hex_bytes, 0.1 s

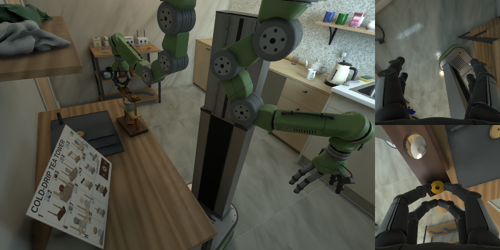R -365 537 1173, 0 100 0, -98 0 -19, 20, tips 18 -17 147, 18 18 146, -18 6 142, -18 -5 142. L 486 554 465, 0 100 0, -100 0 -3, 126, tips 18 74 147, 18 -74 147, -18 -74 147, -18 74 147. Base. Camera 791, 4 57 82, 100 -7 0

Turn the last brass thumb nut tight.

8017EA7FE8038048DEF6F7FB7F280180080C80180081580D8007F380D800800800800800800000800800800800800800800800800800800800800800800
